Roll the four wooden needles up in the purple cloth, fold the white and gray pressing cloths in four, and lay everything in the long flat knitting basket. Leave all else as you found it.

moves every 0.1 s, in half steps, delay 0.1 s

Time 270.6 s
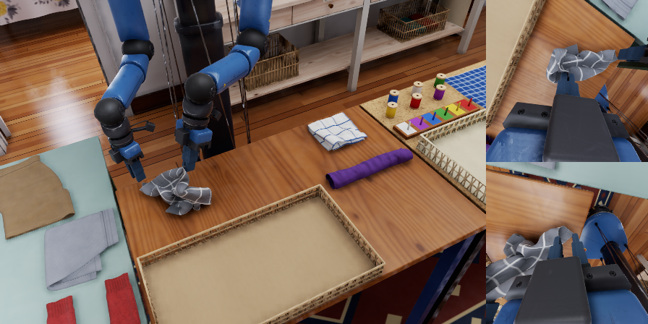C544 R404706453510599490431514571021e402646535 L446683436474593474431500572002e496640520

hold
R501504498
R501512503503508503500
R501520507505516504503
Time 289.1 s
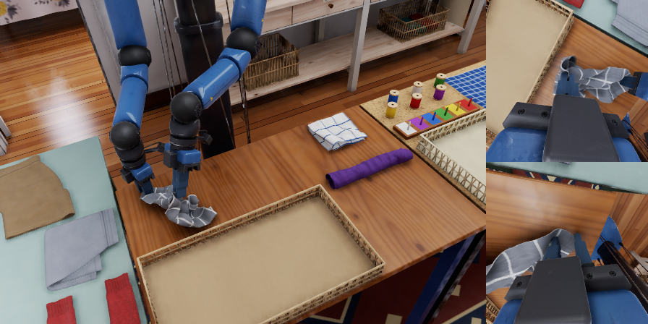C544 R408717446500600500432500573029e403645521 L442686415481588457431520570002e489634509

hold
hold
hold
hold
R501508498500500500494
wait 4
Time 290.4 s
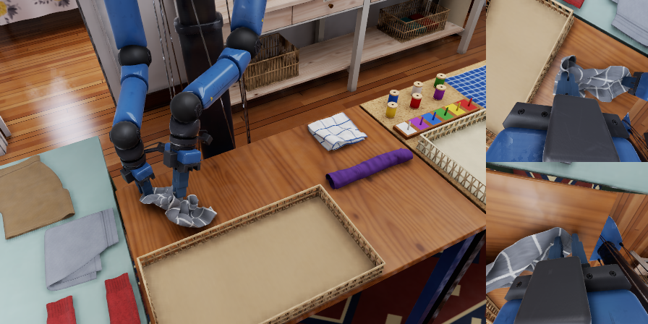C544 R408717446500600500432500573020e403645521 L442686415481588457431520570002e489634509

hold
R500508500502500501496
hold
R501508498
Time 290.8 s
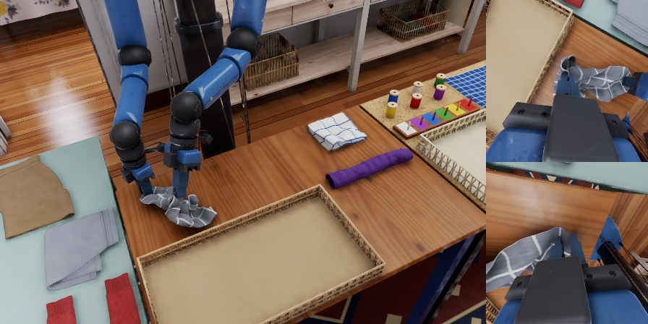C544 R408717446500600500432500573017e403645521 L442686415481588457431520570002e489634509

hold
R501508498500500500495
hold
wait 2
R500508500500500500497
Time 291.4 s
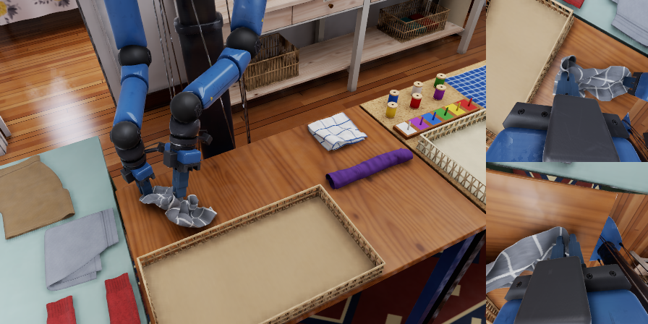C544 R408717446500600500432500573012e403645521 L442686415481588457431520570002e489634509

R500508500500500500497
hold
hold
R501508498503500499497
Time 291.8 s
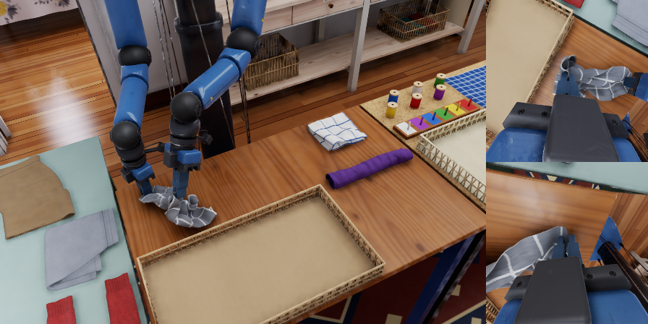C544 R408717446500600499432500573009e403645521 L442686415481588457431520570002e489634509

hold
R498508499500500500505
hold
hold
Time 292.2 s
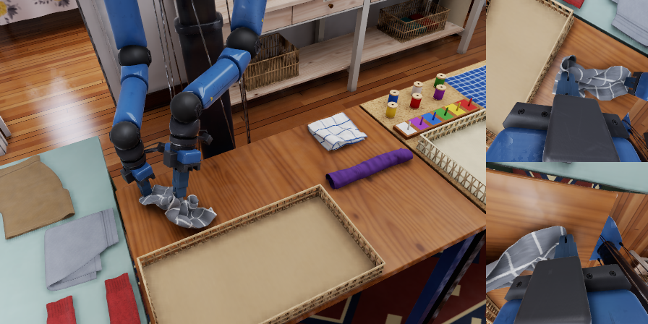C544 R408717446500600500432500573002e403645521 L442686415481588457431520570002e489634509

R501508498502500501495
hold
R501508498500500500500
hold
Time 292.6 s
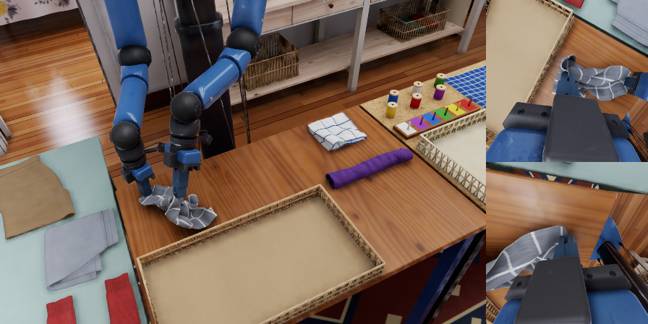C544 R408717446500600500432500573000e403645521 L442686415481588457431520570002e489634509

hold
hold
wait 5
R500502500
R500496500
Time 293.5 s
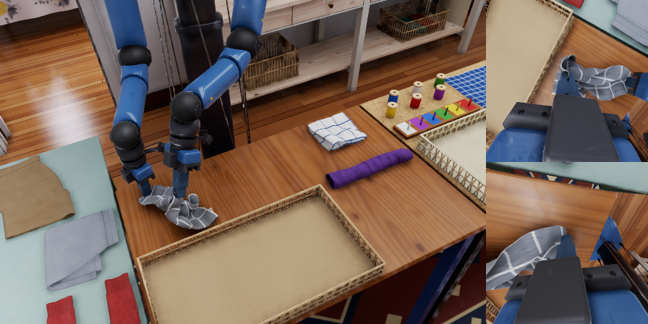C544 R408716446500600500432500573000e403645521 L442686415481588457431520570002e489634509

R499490497
R499488497500500500515
R501488498
R502488496500500500531
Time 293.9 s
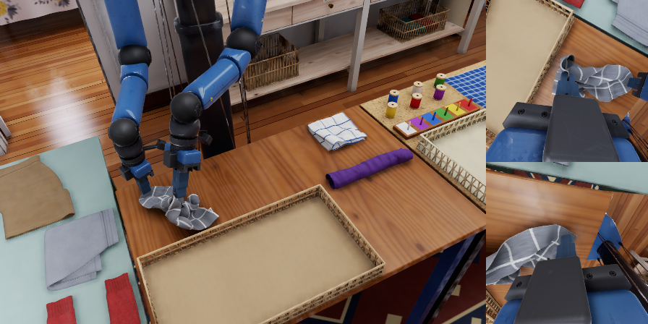C544 R408713446500600500432500573004e403646522 L442686415481588457431520570002e489634509

R502488496
R502488494500500500527
R503488497
R503488497
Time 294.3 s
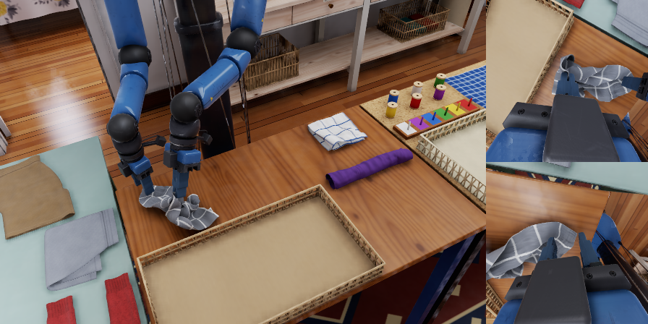C544 R408709446500600500432500573046e403646522 L442686415481588457431520570002e489634509

hold
hold
R499504497
hold
R502506496502500501497
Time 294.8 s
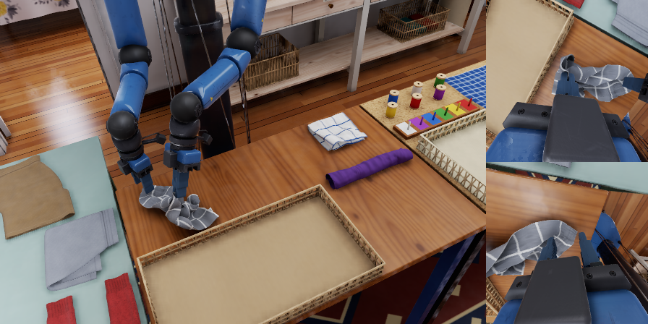C544 R408708446500600500432500573046e403646522 L442686415481588457431520570002e489634509

R502512494500496500500
R505518493500492500500
R505522493500490500500
R503522493500490500496
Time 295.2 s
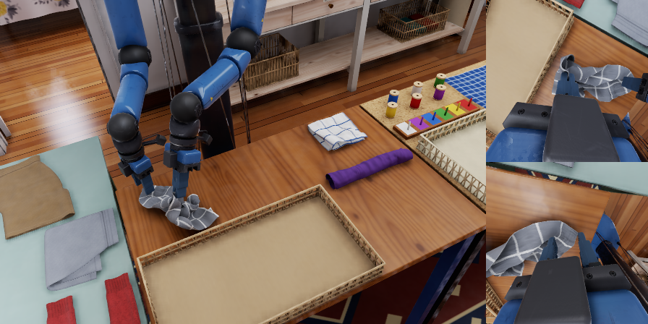C544 R409710445500600500429500570043e403645521 L442686415481588457431520570002e489634509

R502520494501488498500
R502518494498490499500
R502518496498494499500
R501518498500498500500
